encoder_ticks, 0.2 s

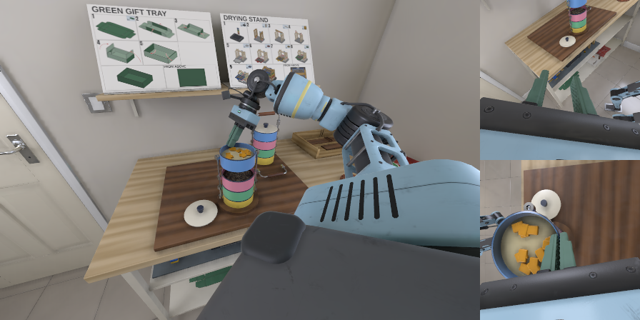R joints -17 98 57 91 -58 87 -51, 460 -469 238, 23 46 -86, 88 -47 -1, 3. L joints 92 67 -28 122 125 -70 138, 395 200 359, 22 -85 -49, -92 -1 -39, 36. Torso joints 432. Base. Head -56 32. Camera 150 -74 484, 48 -70 -53, -82 -57 0
1851,3164,2698,3086,1384,3037,1473,3,3098,2815,1725,3438,3470,1246,3618,36,432,0,0,2048,1416,2415

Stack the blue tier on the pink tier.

1837,3150,2681,3103,1376,3008,1463,0,3097,2816,1725,3438,3471,1246,3617,36,432,0,0,2048,1417,2415
